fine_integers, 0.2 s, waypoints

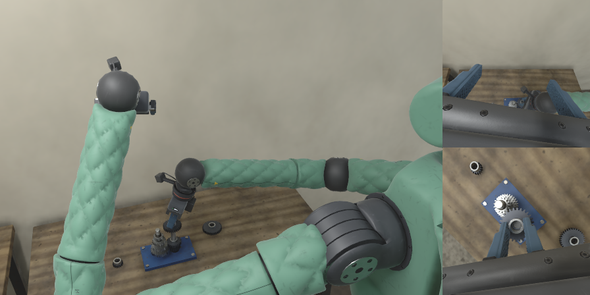R 600 500 959, 19 29 -94, 86 -51 1, 24. L 562 587 1381, 80 -11 -59, -20 -98 -8, 110. Camera -438 647 1852, 82 -25 -52, -30 -95 -2
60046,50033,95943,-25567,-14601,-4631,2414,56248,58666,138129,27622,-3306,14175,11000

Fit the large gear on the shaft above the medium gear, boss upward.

60060,50035,95360,-25593,-14434,-4654,1283,56226,58682,138188,27627,-3316,14192,11000
